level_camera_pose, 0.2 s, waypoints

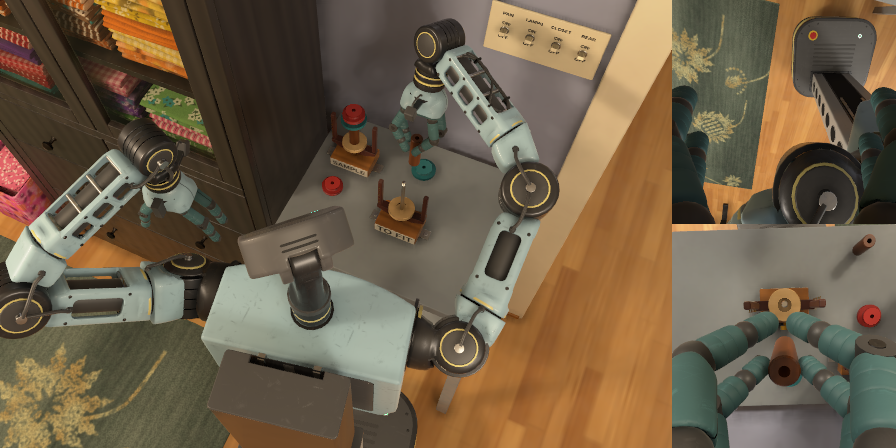R 107 1084 772, -16 94 -31, -89 0 45, 4, tips 19 -11 129, 19 9 128, -19 18 131, -19 -18 131. L -314 1034 583, 0 100 0, 97 0 -24, 112, tips 19 66 131, 19 -66 131, -19 -66 131, -19 66 131. Base. Camera 1361, -4 88 48, 100 4 0
R527771443484594469411500545004t500500500i500500500m500500500r500500500 L421759396500600500597500476112t500500500i500500500m500500500r500500500 B500500500

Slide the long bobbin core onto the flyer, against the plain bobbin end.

R524771437484594469411500545004m500493498r500507497 L421758396
